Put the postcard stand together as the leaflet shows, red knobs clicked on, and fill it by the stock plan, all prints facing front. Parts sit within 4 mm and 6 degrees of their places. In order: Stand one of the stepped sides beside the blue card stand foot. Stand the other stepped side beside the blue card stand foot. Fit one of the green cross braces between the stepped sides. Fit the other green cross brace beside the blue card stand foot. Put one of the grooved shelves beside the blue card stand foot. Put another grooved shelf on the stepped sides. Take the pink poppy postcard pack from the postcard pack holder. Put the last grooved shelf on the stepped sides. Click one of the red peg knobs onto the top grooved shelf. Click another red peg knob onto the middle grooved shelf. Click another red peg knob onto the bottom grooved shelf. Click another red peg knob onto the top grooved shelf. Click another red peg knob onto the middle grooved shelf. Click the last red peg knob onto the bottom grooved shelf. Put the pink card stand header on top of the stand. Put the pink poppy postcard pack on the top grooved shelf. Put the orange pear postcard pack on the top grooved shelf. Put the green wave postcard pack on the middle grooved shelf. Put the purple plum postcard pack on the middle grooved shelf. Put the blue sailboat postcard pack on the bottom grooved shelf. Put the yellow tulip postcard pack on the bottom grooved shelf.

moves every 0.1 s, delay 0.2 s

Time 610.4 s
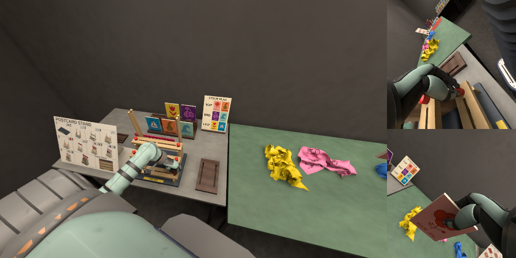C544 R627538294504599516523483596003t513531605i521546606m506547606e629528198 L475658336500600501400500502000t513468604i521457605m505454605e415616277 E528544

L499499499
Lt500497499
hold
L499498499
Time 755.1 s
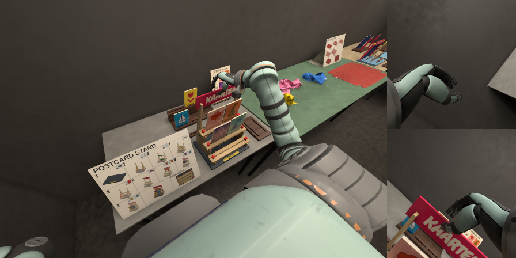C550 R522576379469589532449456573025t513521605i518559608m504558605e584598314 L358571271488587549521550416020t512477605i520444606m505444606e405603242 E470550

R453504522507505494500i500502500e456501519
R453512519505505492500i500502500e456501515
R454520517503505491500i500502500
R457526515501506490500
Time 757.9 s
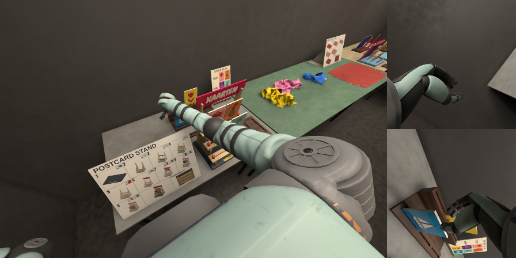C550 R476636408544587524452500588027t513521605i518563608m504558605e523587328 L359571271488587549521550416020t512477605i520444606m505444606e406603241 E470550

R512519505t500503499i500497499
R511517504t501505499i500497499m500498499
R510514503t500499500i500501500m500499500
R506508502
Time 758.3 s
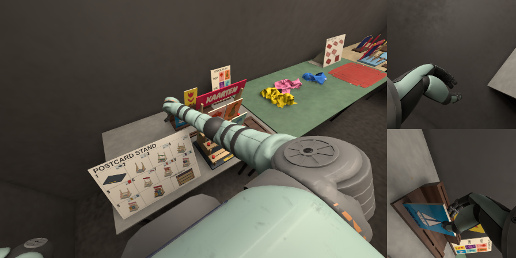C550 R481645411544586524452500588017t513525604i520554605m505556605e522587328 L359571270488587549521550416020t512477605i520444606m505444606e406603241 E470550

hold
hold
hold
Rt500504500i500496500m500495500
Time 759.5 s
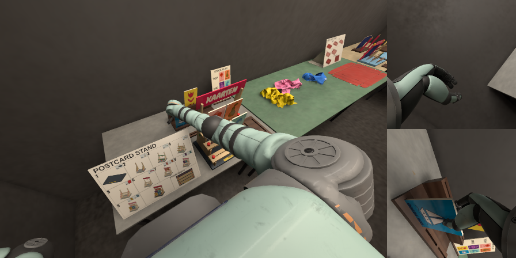C550 R483649412544587524452500588004t513530605i520546606m505546606e521586328 L359571271488587549521550416020t512477605i520444606m505444606e406603241 E470550

hold
R502496499
R501490498
R501485498
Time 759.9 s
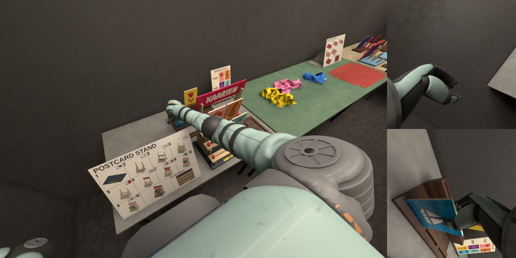C550 R483648412544587524452500588004t513530605i520546605m505546606e521586328 L359571271488587549521550416020t512477605i520444606m505444606e406603241 E470550

R501481499
R502480499
R502481499e509499504
R501486499e506497503
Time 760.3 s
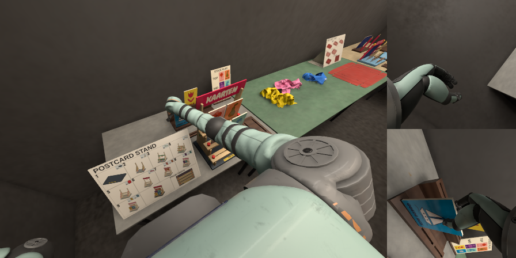C550 R483641412544587524452500588004t513530605i520546605m505546606e526588329 L359571270488587549521550416020t512477605i520444606m505444606e406603241 E470550

hold
R501497499
hold
hold
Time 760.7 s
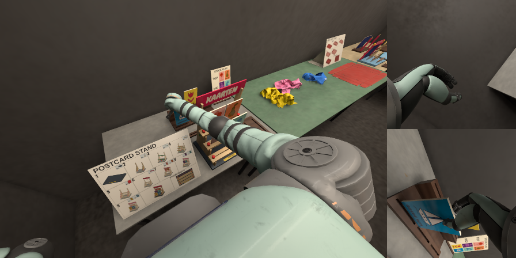C550 R483638412544587524452500588004t513530605i520546605m505546606e527587330 L359571270488587549521550416020t512477605i520444606m505444606e406603241 E470550

R497487497502499496500
R494474495504499492500
R494462492504500492500
R497452490503500493500
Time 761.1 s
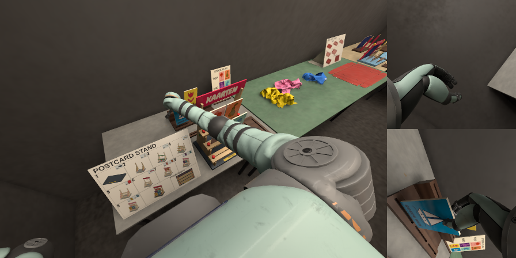C550 R481633411549583527451501587004t513530605i520546605m505546606e526587330 L359571270488587549521550416020t512477605i520444606m505444606e406603241 E470550

R502448488502500495500
R506448487502500496500
R509447489
R511448491
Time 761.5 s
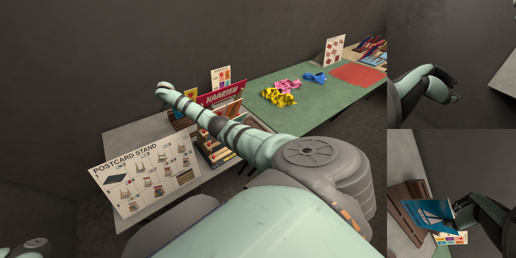C550 R481611407555578531450501587004t513530605i520546605m505546606e528588330 L359571270488587549521550416020t512477605i520444606m505444606e406603241 E470550

R511447493500500499500e498490506
R511447495e496485508
R509446498500501500500e491481508
R507446500499501501500e487477509
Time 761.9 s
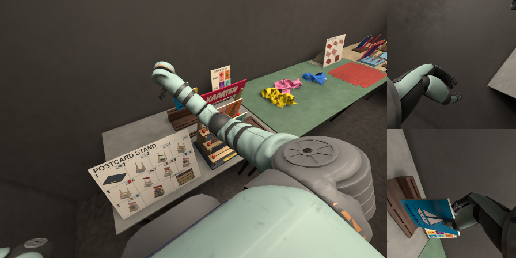C550 R486588404556577531450501587004t513530605i520546605m505546606e527584332 L359571271488587549521550416020t512477605i520444606m505444606e406603241 E470550

R504446503499500502500e486472510
R502446505499500502500e485466510
R499446507499501502500e485459510
R497448509499501503500
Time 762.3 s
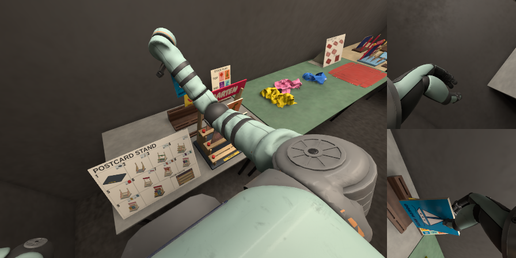C550 R487565405554579530450501587004t513530605i520546605m505546606e521572336 L359571271488587549521550416020t512477605i520444606m505444606e406603241 E470550

R495449511498500505500
R493453512498500506500
R495465509498500506500
R497479505498500506500
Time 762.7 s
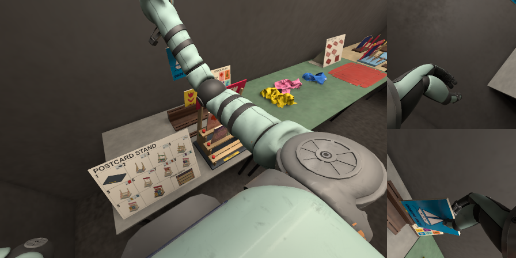C550 R484543410548583526451501587004t513530605i520546605m505546606e516551339 L359571270488587549521550416020t512477605i520444606m505444606e406603241 E470550

R499490503
R501496501
R502498499501500501500
hold
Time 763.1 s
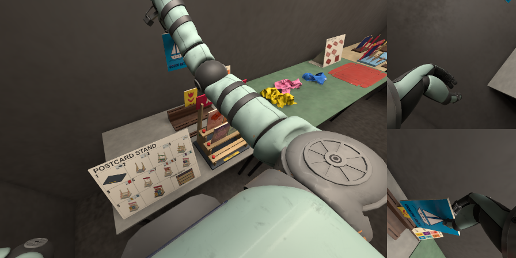C550 R483538412544586524451500587004t513530605i520546605m505546606e515543339 L359571270488587549521550416020t512477605i520444606m505444606e406603241 E470550

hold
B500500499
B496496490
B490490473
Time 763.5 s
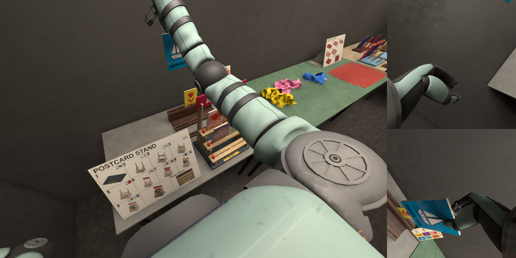C550 R483538412543587525451499587004t513530605i520546605m505546606e515544339 L359571270488587549521550416020t512477605i520444606m505444606e406603241 E470550

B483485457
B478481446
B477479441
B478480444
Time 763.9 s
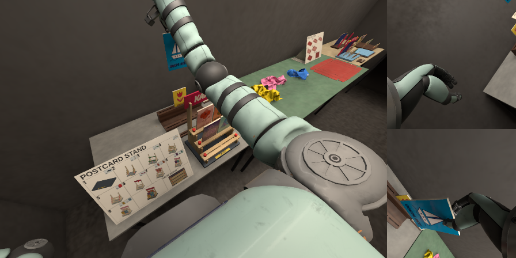C550 R484538412544586525451500587004t513530605i520546605m505546606e518544338 L360572270488587549521550416020t512477605i520444606m505444606e408604240 E470550

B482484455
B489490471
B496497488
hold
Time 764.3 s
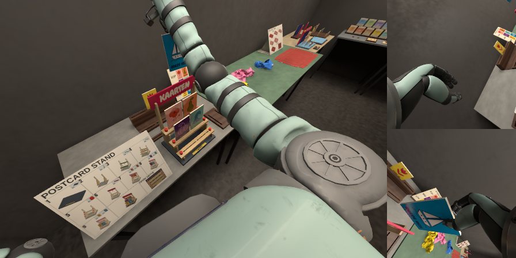C550 R482538412543587525451499587004t513530605i520546605m505546605e511544339 L358570271487586549520550416020t512477605i520444606m505444606e402603241 E470550

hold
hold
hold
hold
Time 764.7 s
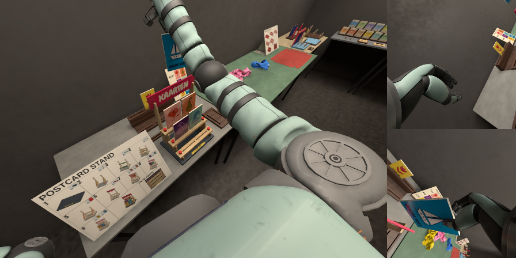C550 R483538412544586525451500587004t513530605i520546605m505546605e517544339 L359572271489587549521550416020t512477605i520444606m505444606e408603241 E470550

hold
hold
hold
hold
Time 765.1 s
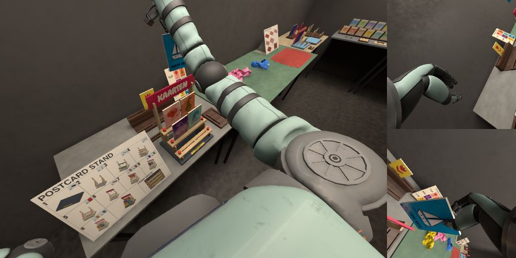C550 R482538412543587525451499587004t513530605i520546605m505546605e514544339 L358571270488586549521550416020t512477605i520444606m505444606e405603241 E470550

R508501489501499503500
R520505477502499507500
R529514469503499508500
R534522464503499506500
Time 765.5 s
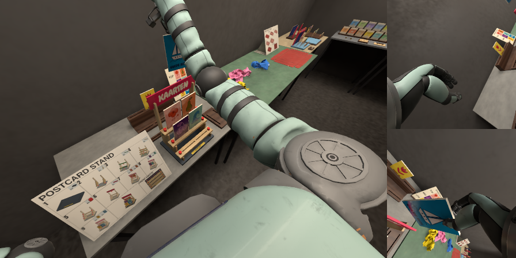C550 R486539407539588527450495587004t513530605i520546605m505546605e517553339 L359571270488587549521550416020t512477605i520444606m505444606e406603241 E470550

R534527463502499504500
R533530464501499504500
R531532465502499503500
R530534467502499503500e512546475
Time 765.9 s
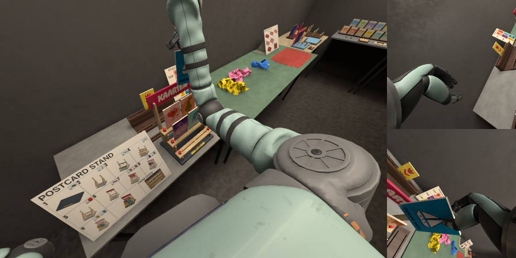C550 R499551392530590532449486585004t513530605i520546605m505546605e517578331 L359571270488587549521550416020t512477605i520444606m505444606e405603241 E470550

R530536468502499503500e519545474
R529538470502498503500e526544471
R528540472502497503500e542543471
R526542474503497503500e560541470
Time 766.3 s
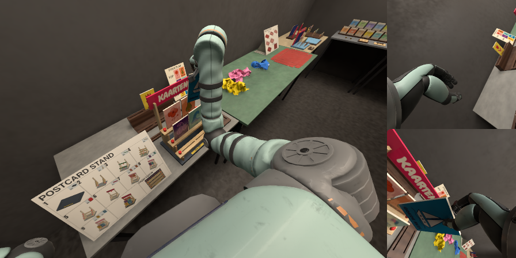C550 R512567378524589538447480582004t513530605i520546605m505546606e526599319 L359571271488587549521550416020t512477605i520444606m505444606e406603241 E470550

R524546478503497503500e569537463
R521549482503496503500e570530454
R517551485504496503500e568521448
R513552489505495503500e561512445
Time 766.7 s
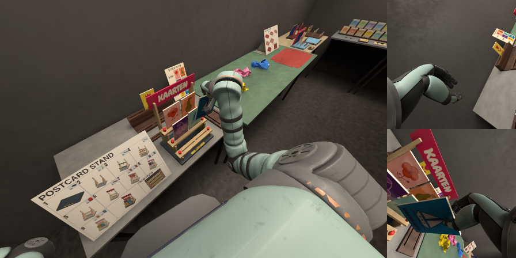C550 R521588369519588544444473578004t513530605i520546605m505546606e555615303 L358571271488587549521550416020t512477605i520444606m505444606e406603242 E470550

R509553494505494503500
R506554498506494503500
R502553502506494502500
R499549504506493502500
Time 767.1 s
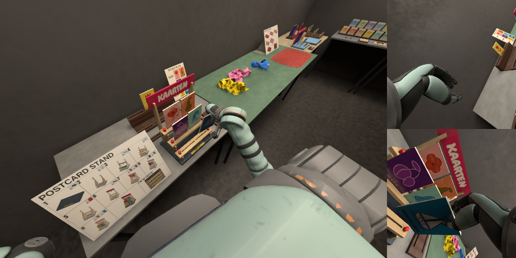C550 R525612367512584552440464571004t513530605i520546605m505546606e577618281 L358571271488586549521550416020t512477605i520444606m505444606e405603242 E470550

R498539504505494501500
R498527503504496501500
R498513502502497501500
R500503500
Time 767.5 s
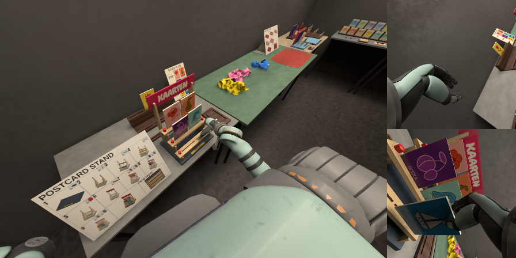C550 R524629369506580560435458563004t513530605i520546605m505546606e582617273 L358571271488587549521550416020t512477605i520444606m505444606e405603242 E470550

hold
hold
hold
hold
hold
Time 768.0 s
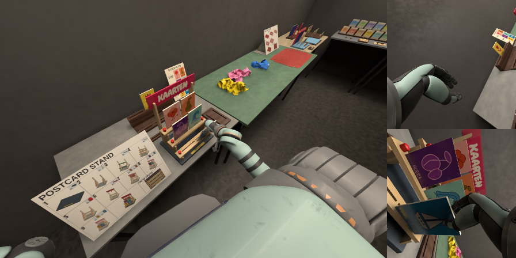C550 R523630369505580560434458562004t513530605i520546605m505546606e583616273 L358571271488587549521550416020t512477605i520444606m505444606e406603242 E470550

R500498500
hold
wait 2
R501498499502499502500
R502498499505498505500
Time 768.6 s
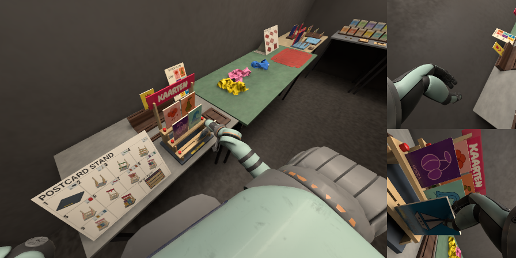C550 R523630370505580560434458562004t513530605i520546605m505546606e582616273 L358571271488587549521550416020t512477605i520444606m505444606e406603242 E470550

R503498499506498506500
R504498498505498506500
R503498498504498506500
R503498499504498505500
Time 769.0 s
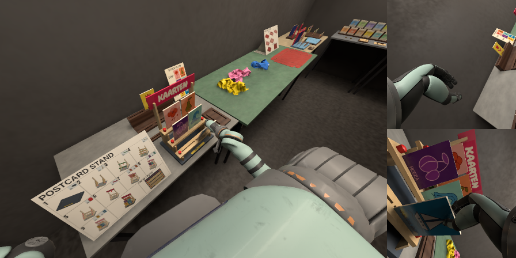C550 R524630370498576565436449557004t513530605i520546605m505546606e585615270 L358571271488587549521550416020t512477605i520444606m505444606e406603242 E470550

R502498499503499502500
hold
hold
hold
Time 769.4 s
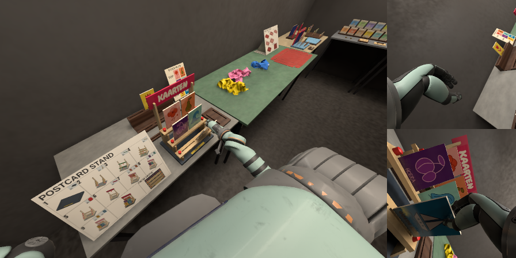C550 R524630369492573568437443553004t512530605i520546605m505547606e586615269 L358571271488587549521550416020t512477605i520444606m505444606e405603242 E470550

hold
R501499499501499503500
R501499499503499505500
R501499499503499505500
